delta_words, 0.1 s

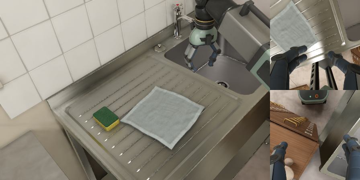R 733 518 704, 0 100 0, -95 0 31, 126, tips 0 -75 146, 12 74 147, -12 74 147. L 168 544 705, -3 100 -3, 97 3 24, 49, tips 0 39 146, 12 -26 147, -12 -26 147. Camera 1645, -8 67 74, 99 11 0

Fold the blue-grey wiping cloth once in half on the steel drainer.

L down 25 near 3 ccw 9 tipleft 1 close 15t500488499i500505499m500505499
